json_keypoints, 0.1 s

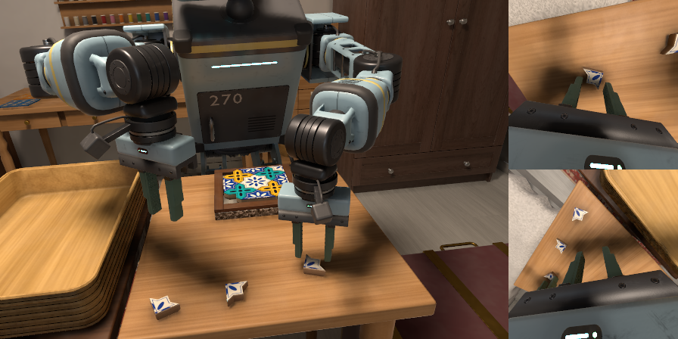R 619 -196 148, 0 -2 -100, -62 -79 2, 34. L 637 43 36, 0 1 -100, -42 -91 -1, 39. Base. Camera 1103 -120 432, -89 13 -43, 16 99 -5
{"right": {"points": [618.9, -193.1, 267.8, 635.6, -174.3, 147.4, 602.2, -216.9, 148.3]}, "left": {"points": [636.8, 41.1, 155.9, 624.5, 15.6, 35.6, 649.3, 69.5, 36.3]}, "base": [0.0, 0.0, 0.000]}

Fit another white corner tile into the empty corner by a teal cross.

{"right": {"points": [618.9, -193.2, 267.7, 635.6, -174.4, 147.3, 602.2, -217.0, 148.2]}, "left": {"points": [636.0, 41.0, 153.8, 623.8, 15.6, 33.5, 648.5, 69.5, 34.2]}, "base": [0.0, 0.1, 0.000]}
